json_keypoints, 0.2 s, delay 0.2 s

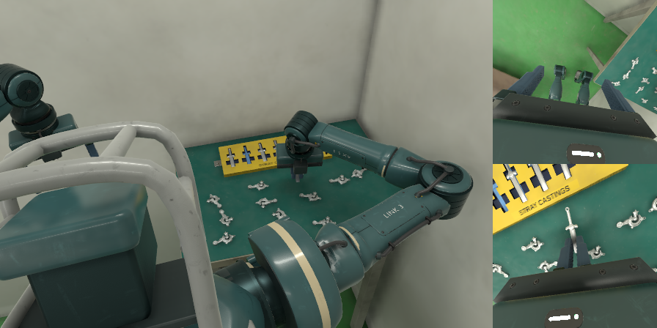R 400 -454 52, 24 -13 -96, -45 -89 1, 9. L 457 57 262, 0 0 -100, 0 -100 0, 110. Base. Camera -193 -57 773, 67 -28 -69, -45 -89 -7
{"right": {"points": [370.4, -438.5, 167.2, 406.1, -441.2, 51.8, 393.3, -466.7, 52.0]}, "left": {"points": [456.7, 57.3, 381.7, 456.9, -7.7, 261.7, 456.7, 122.3, 261.8]}, "base": [0.0, 0.0, 0.000]}

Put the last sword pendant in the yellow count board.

{"right": {"points": [469.9, -397.1, 164.4, 505.6, -399.6, 49.5, 498.7, -418.4, 49.5]}, "left": {"points": [456.7, 57.4, 381.8, 456.8, -7.7, 261.9, 456.7, 122.3, 261.8]}, "base": [0.0, 0.1, 0.000]}
